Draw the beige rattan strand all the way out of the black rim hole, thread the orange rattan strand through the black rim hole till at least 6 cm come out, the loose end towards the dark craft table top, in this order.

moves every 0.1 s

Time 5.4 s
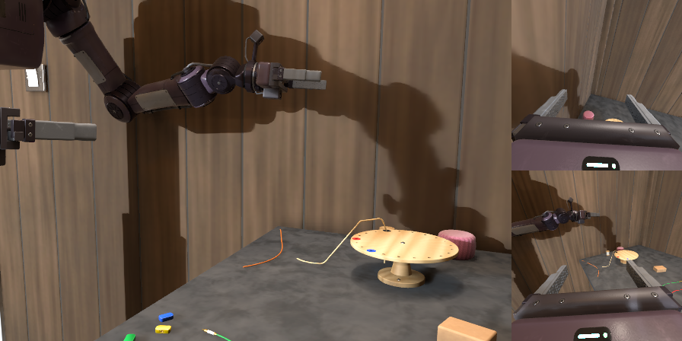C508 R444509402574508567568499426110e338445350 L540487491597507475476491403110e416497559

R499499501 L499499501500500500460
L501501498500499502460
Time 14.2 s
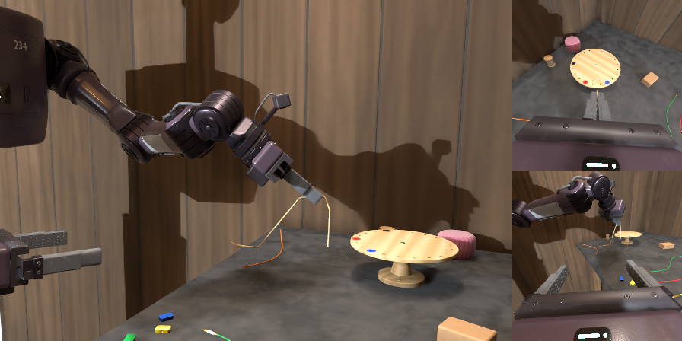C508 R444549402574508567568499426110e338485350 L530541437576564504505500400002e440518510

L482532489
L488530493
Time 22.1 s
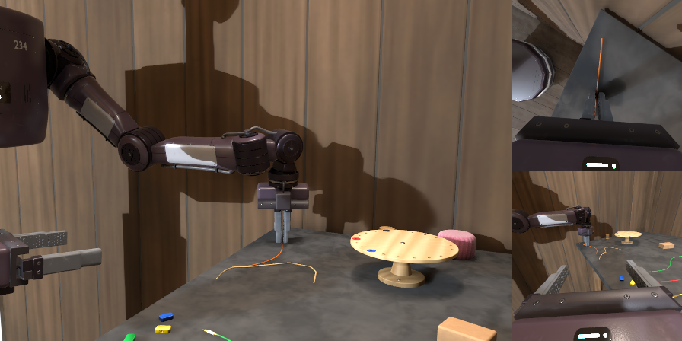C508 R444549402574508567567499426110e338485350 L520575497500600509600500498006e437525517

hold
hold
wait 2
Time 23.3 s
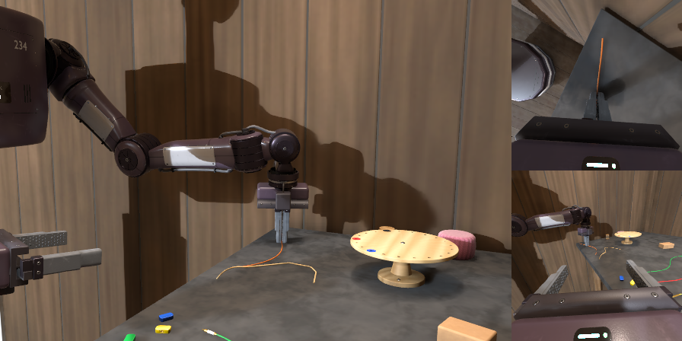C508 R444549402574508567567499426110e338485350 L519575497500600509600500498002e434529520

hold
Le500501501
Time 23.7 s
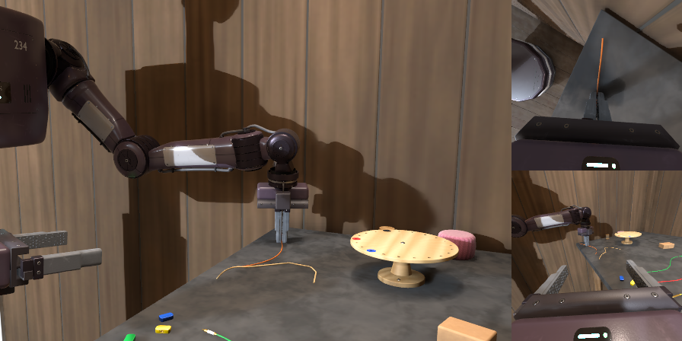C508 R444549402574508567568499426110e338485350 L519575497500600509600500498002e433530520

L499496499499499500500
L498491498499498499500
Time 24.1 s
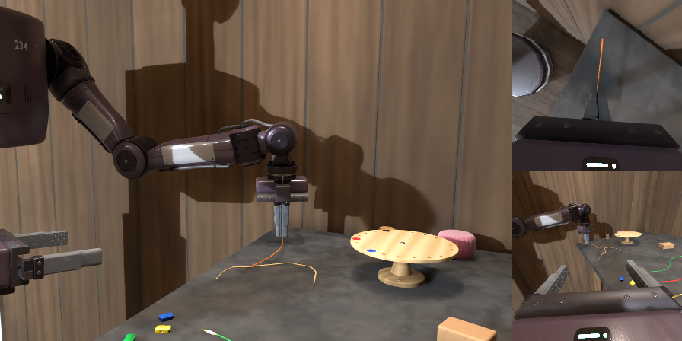C508 R444549402574508567568499426110e338485350 L519570495503600507600497503002e433530520

L505466485498489491500
L510460482498484488500e505494494
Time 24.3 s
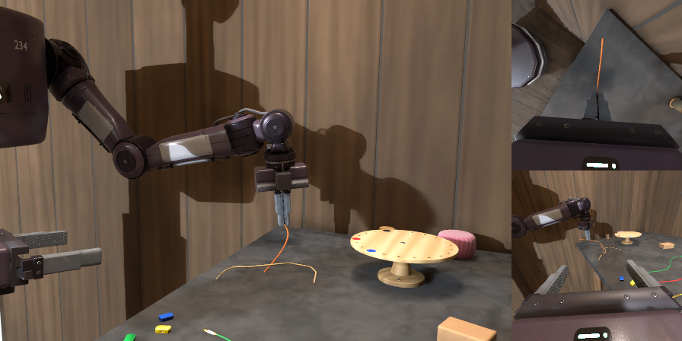C508 R444549402574508567568499426110e338485350 L521562491510599506599489513002e433530520

L515457479500479485500e509490495
L519458477501476483500
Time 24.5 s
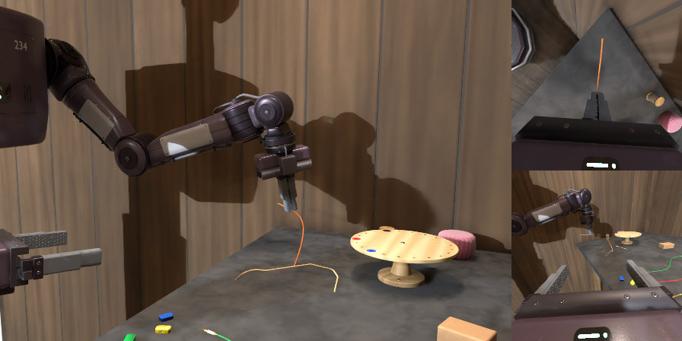C508 R444549402574508567568499426110e338485350 L525553486521597509593477529002e434528519

L522460477499475482500
L523462478497476482500
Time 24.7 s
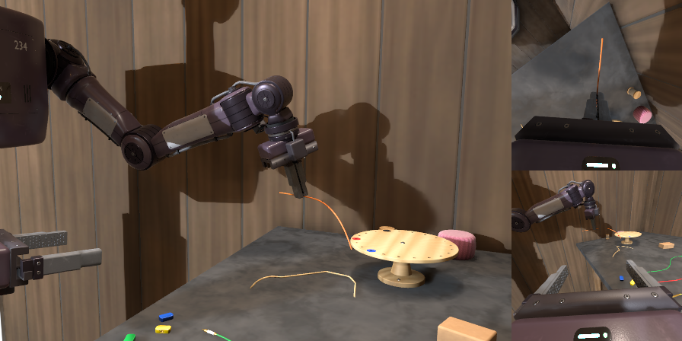C508 R444549402574508567567499426110e338485350 L530544481532594514582466546002e438524519

L525468479493479482500
L527475481488483483500
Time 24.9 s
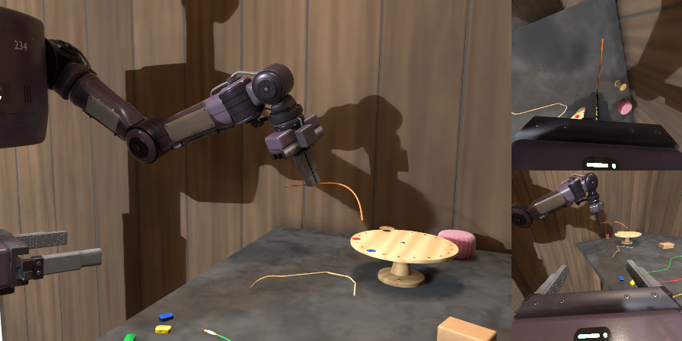C508 R444549402574508567567499426110e338485350 L536538476542590514569459560002e442519518

L528482482482488483500
L529487483478492482500
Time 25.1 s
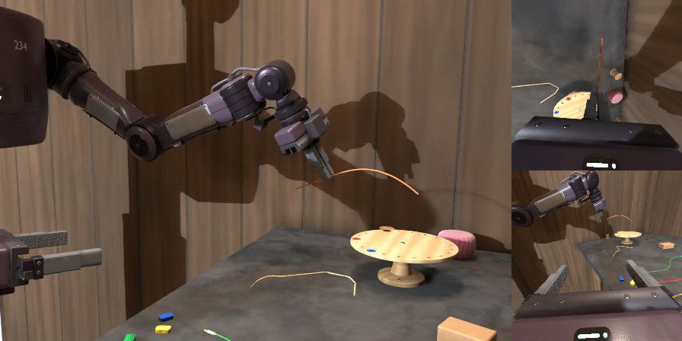C508 R444549402574508567567499426110e338485350 L542534472552585505558460571002e442518516

L530490485476493482500
L531490486475493482500
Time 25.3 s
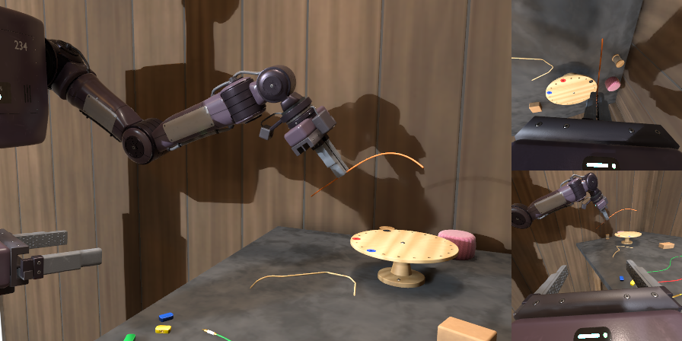C508 R444549402574508567567499426110e338485350 L549532468563577493549467581002e440520514

L531491486476494482500
L531491486476494482500
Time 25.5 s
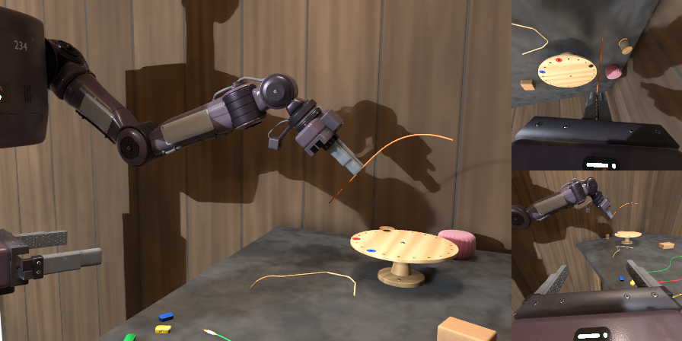C508 R444549402574508567567499426110e338485350 L556530465573566483541477588002e438521511

L529493488477494483500
L526497491480494485500
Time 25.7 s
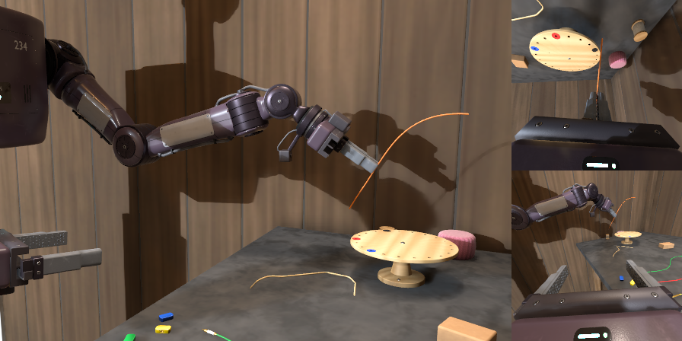C508 R444549402574508567567499426110e338485350 L563529462581554477534487593002e437522508

L522501494484493487500
L517504496488494490500
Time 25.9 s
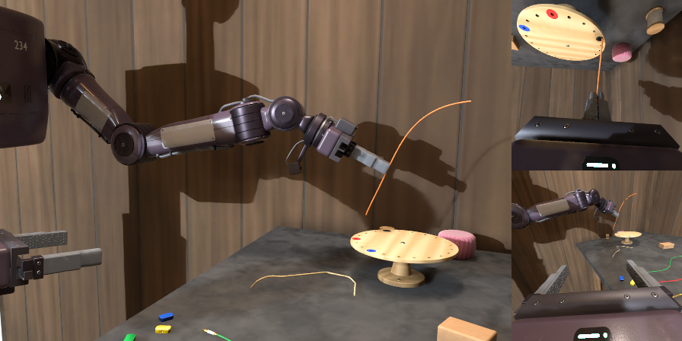C508 R444549402574508567567499426110e338485350 L568529460587544476529495596002e436521506

L511505499492495494500
L506505501495497497500
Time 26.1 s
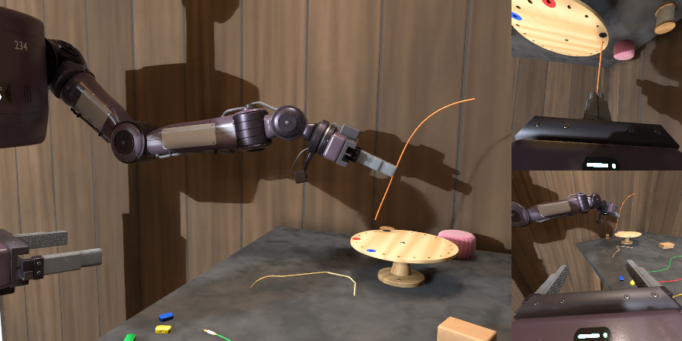C508 R444549402574508567567499426110e338485350 L570530460589539477525499597002e437520505

L502503501498498498500
hold
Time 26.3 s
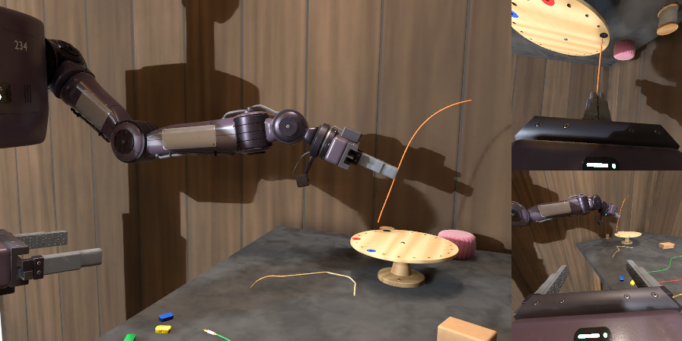C508 R444549402574508567567499426110e338485350 L571531460590538478524500597002e437520505

hold
hold
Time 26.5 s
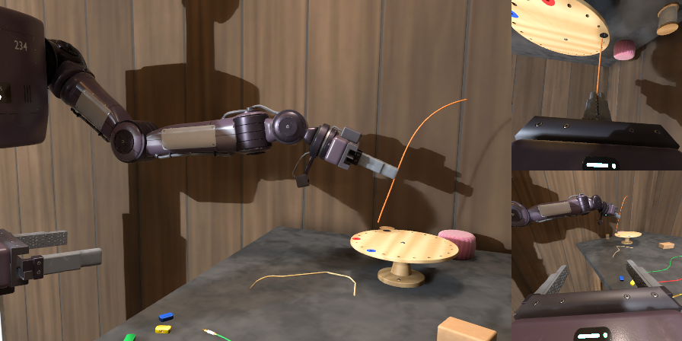C508 R444549402574508567567499426110e338485350 L571531460590538478524499597002e437520504

L504505503
L508509503
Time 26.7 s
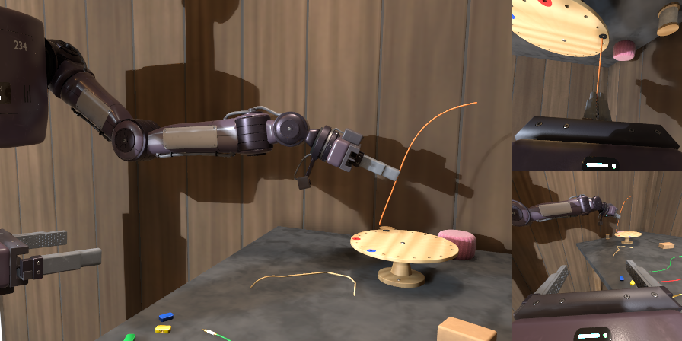C508 R444549402574508567568499426110e338485350 L572533460590538478524499597002e438519505

L508507502
L506504501
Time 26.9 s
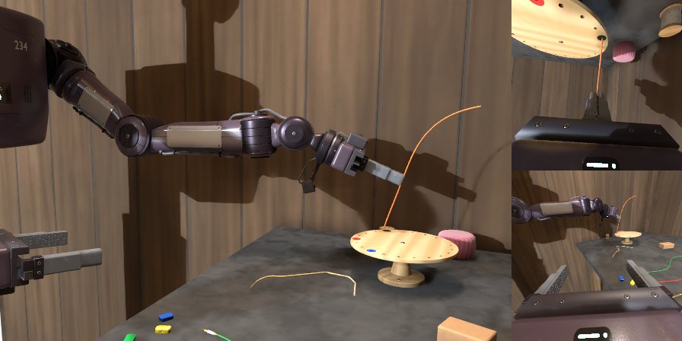C508 R444549402574508567567499426110e338485350 L574534460590538478524499597002e439516505

R499499501 L504502501
L502501501
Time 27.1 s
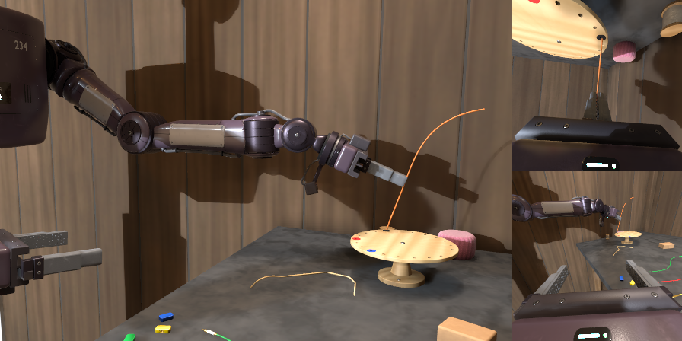C508 R444549402574508567567499426110e338485350 L575535460590538478524499597002e441515505

L500502501
L498502501
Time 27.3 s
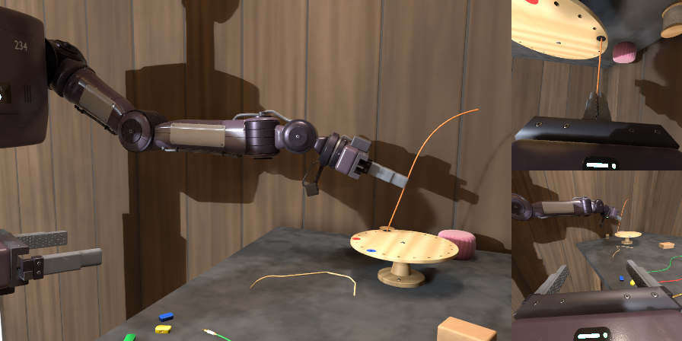C508 R444549402574508567567499426110e338485350 L576536460590538478524499597002e441514505

L497502502
L496503502
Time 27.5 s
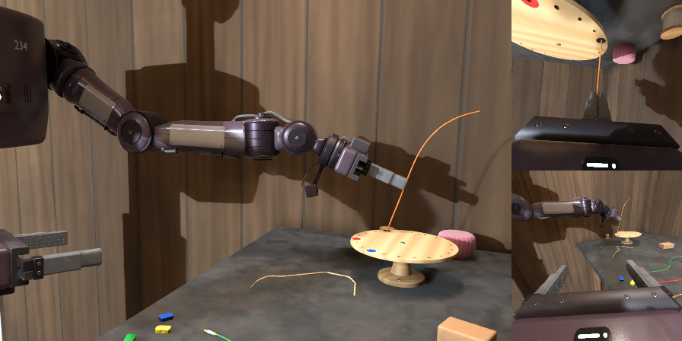C508 R444549402574508567568499426110e338485350 L575536460590538478524499597002e441514505

hold
L497500501
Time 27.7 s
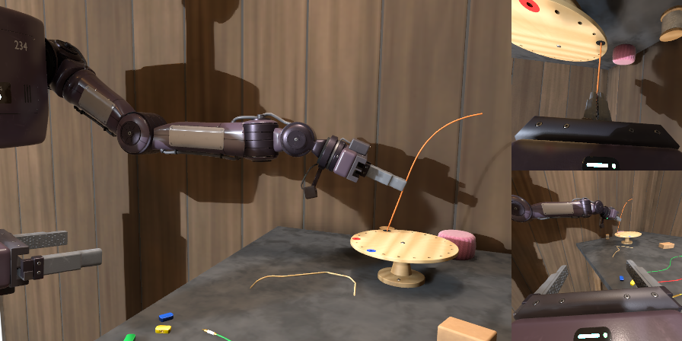C508 R444549402574508567568499426110e338485350 L575537460590538478524499597002e440515505

hold
hold
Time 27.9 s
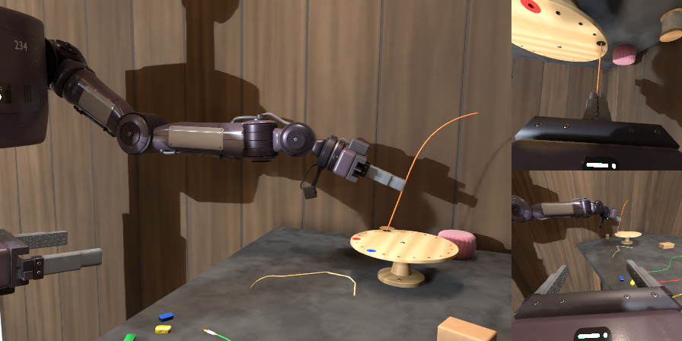C508 R444549402574508567568499426110e338485350 L575537460590538478524499597002e440515505

hold
hold
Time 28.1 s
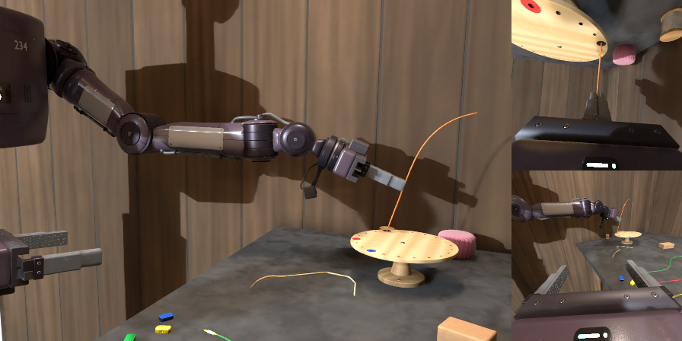C508 R444549402574508567567499426110e338485350 L575537460590538478524499597002e440515505

L498498502
hold
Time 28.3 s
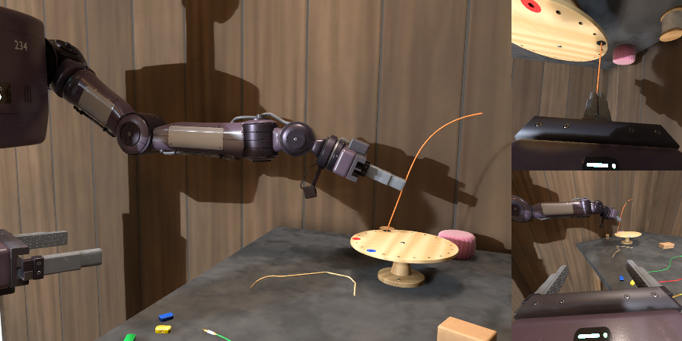C508 R444549402574508567567499426110e338485350 L574537460590538478524499597002e440515505

hold
hold
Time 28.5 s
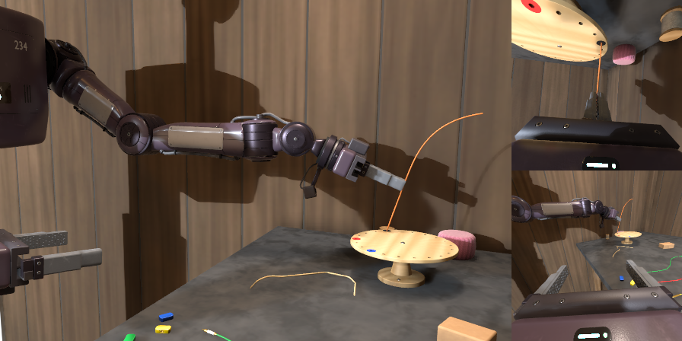C508 R444549402574508567568499426110e338485350 L574537460590538478524499597002e440515505

L499504500501501502500
L499510500503501503500
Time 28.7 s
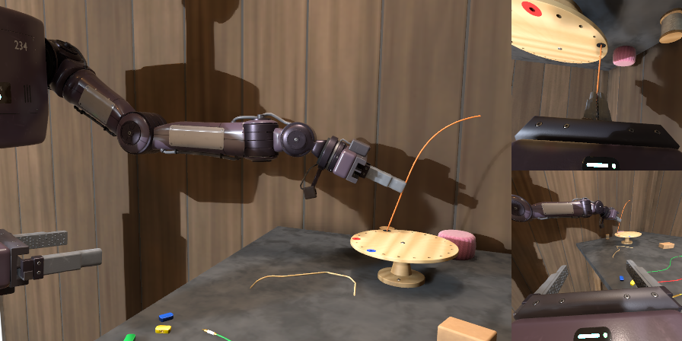C508 R444549402574508567567499426110e338485350 L575538460589540478525499597002e440515505

L498515502501500505500
L497518504499499507500
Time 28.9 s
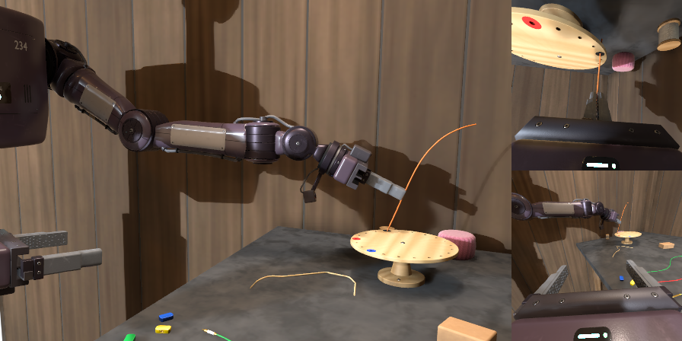C508 R444549402574508567567499426110e338485350 L575542460587544478525499597002e441513505

L496518504499499508500
L494519504500499507500
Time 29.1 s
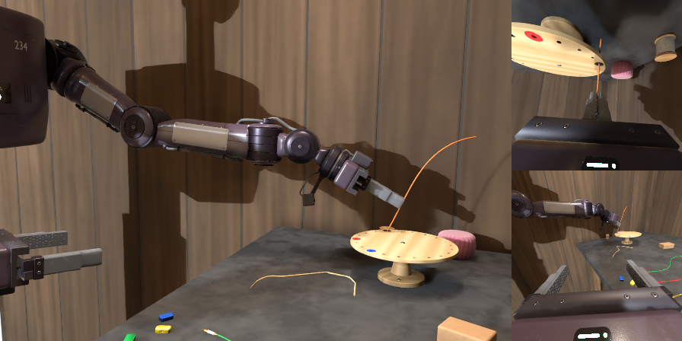C508 R444549402574508567567499426110e338485350 L574547461585549479524501597002e442511504

L494517503502500507500
L493515502503501506500
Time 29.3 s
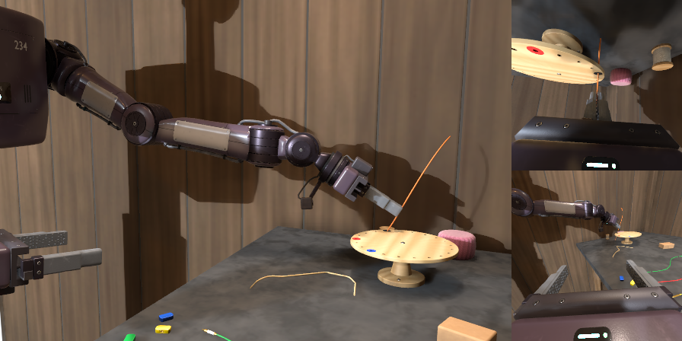C508 R444549402574508567567499426110e338485350 L573550461582553479524500597002e443510504

L493513502503501504500
L492513503502501502500
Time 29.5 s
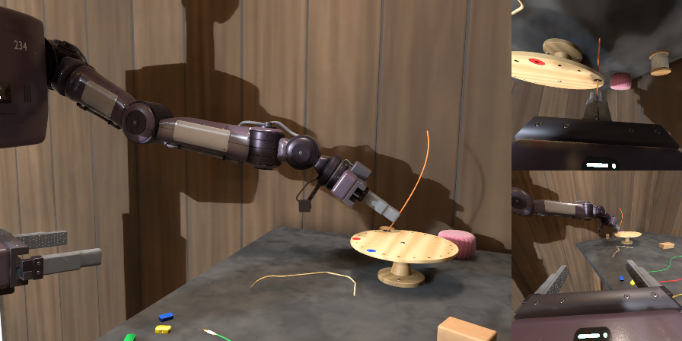C508 R444549402574508567568499426110e338485350 L572552461581555480525499597002e444509504

L493509503501501500500
L494510503501501500500
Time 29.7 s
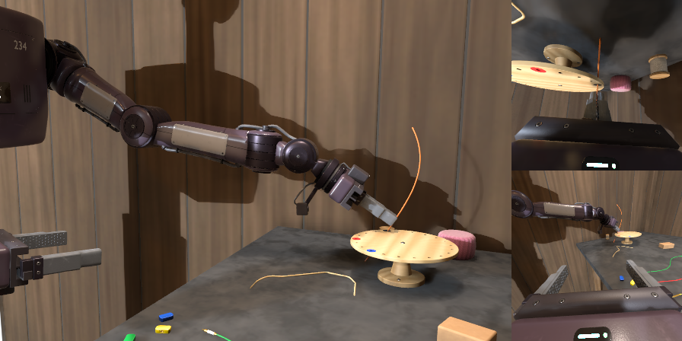C508 R444549402574508567568499426110e338485350 L571554461581555479526498597002e443511504

L495507503
L495507503
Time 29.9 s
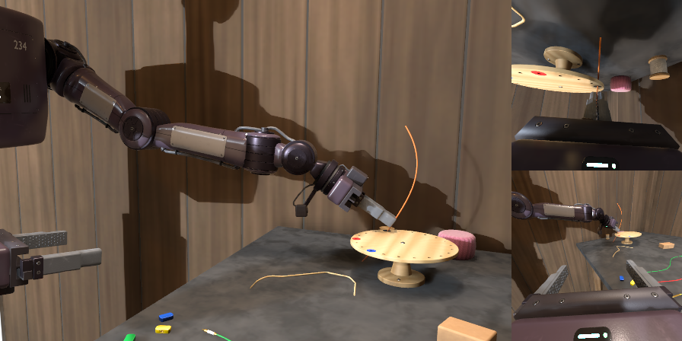C508 R444549402574508567567499426110e338485350 L570556461581555479526498596002e442512505

L496506503501500501500
hold
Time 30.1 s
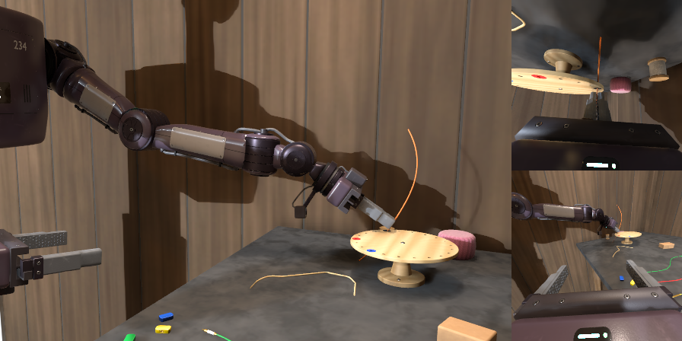C508 R444549402574508567567499426110e338485350 L570556461581555479526497596002e442513505

hold
hold
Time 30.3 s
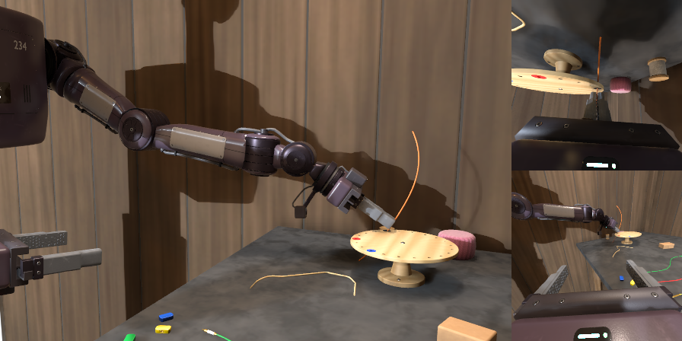C508 R444549402574508567567499426110e338485350 L570556461581555479526497596002e442513505

hold
hold
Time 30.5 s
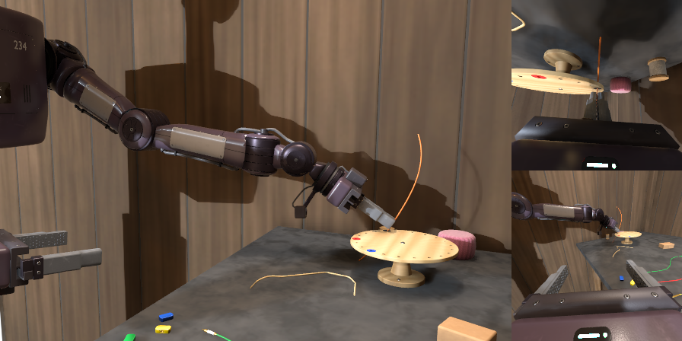C508 R444549402574508567567499426110e338485350 L570556461581555479526497596002e442513505

L498501503500500500538
L498500503
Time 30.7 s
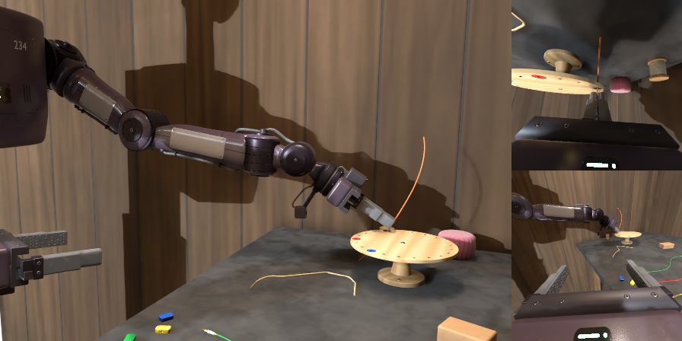C508 R444549402574508567567499426110e338485350 L570556461581555479526497596002e442513505

hold
hold
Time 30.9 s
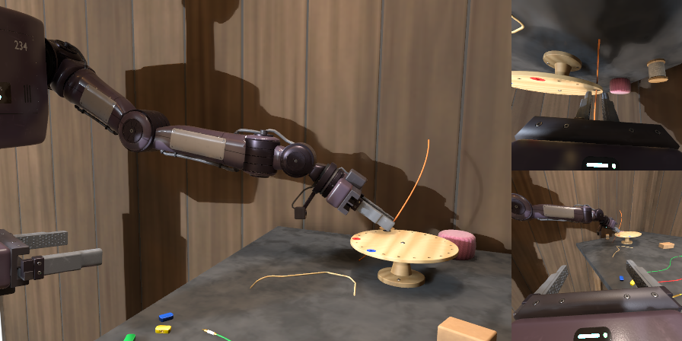C508 R444549402574508567568499426110e338485350 L570556462581555479526497596026e441514505

hold
hold
